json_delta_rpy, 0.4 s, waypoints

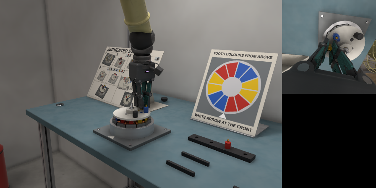R 701 -226 104, 0 1 -100, -99 16 0, 12. Base. Camera 92 -854 368, 67 70 -26, 72 -69 0

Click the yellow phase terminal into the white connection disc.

{"arm": {"position": {"x": -0.1, "y": 1.3, "z": 1.7}, "rotation": {"roll": 0.1, "pitch": 0.0, "yaw": 0.0}, "grip": 0.00}}
